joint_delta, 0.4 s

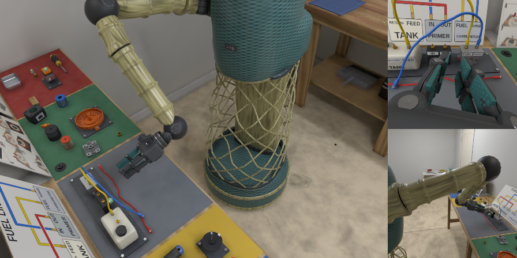R joints 110 12 44 106 39 86 -32, 846 -57 106, 83 -40 -38, -49 -85 -19, 22. Torso joints 706. Camera 1274 617 1039, -55 -44 -71, -56 82 -8

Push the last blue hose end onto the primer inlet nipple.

R448454622333746501438500 T499
